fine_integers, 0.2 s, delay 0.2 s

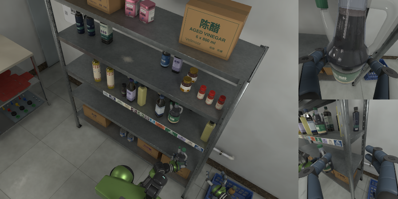R 504 -238 978, 85 53 -9, 53 -85 0, 83, tips 0 -51 146, 12 50 147, -12 50 147. L 569 23 802, 94 -4 -35, -5 -100 -1, 75, tips 0 44 145, 12 -47 147, -12 -48 147. Base. Camera -371 -145 2442, 59 32 -74, 55 -83 8
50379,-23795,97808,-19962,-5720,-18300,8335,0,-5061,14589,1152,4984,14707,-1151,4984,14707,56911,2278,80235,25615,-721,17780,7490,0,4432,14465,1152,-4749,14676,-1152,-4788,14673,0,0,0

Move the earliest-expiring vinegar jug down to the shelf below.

50361,-23799,97817,-19966,-5724,-18303,8372,0,-5085,14588,1151,5019,14705,-1152,5019,14705,60628,3743,71651,26486,2043,18429,5991,0,586,13445,1151,-1551,14172,-1152,-1576,14161,-5,0,-1
